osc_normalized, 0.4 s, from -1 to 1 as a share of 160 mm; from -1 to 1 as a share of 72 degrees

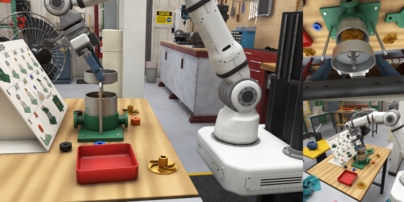R 535 7 184, -50 0 -87, 0 -100 0, 100. Camera 516 869 319, -16 -96 -25, -99 15 3

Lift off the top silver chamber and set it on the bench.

[-0.029, 0.035, 0.390, 0.000, 0.000, 0.000, -0.63]
